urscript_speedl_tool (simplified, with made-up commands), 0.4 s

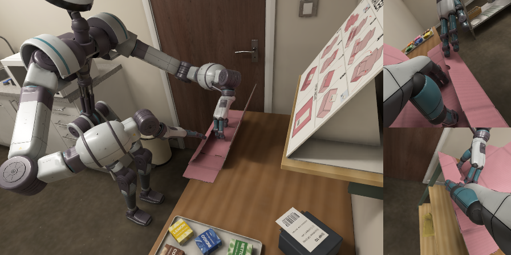R -176 702 816, -5 100 -3, 85 6 52, 37, tips 72 128 92, 37 177 120, 7 193 121. L 39 714 953, 1 100 -1, 38 0 93, 74, tips 21 -10 153, 29 -105 154, 6 -105 154. Base. Camera 1576, -9 58 81, 99 16 0

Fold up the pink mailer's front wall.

right: speedl(in_tool([-0.014, 0.011, 0.017, 0.01, 0.01, 0.00]), a=5)
right: rq_move(176)
right: set_thumb([0.000, 0.000, 0.000])
right: set_index([0.000, 0.000, 0.000])
right: set_middle([-0.004, -0.006, 0.010])
left: speedl(in_tool([0.000, 0.000, 0.000, 0.00, 0.00, 0.00]), a=5)
left: rq_move(98)
left: set_thumb([0.001, 0.003, 0.000])
left: set_index([0.001, -0.003, 0.000])
left: set_middle([0.000, 0.000, 0.000])
set_base([0.000, 0.000, 0.000])
